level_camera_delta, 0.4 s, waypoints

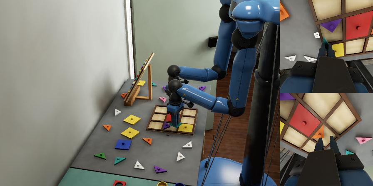R 162 1000 1655, 0 100 0, -62 0 78, 25. L 153 994 1450, 1 100 -2, 62 1 78, 10. Base. Camera 1858, -2 48 88, 100 4 0

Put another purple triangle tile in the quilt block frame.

R486500663500500500500 L563501591498527498490 B500500500
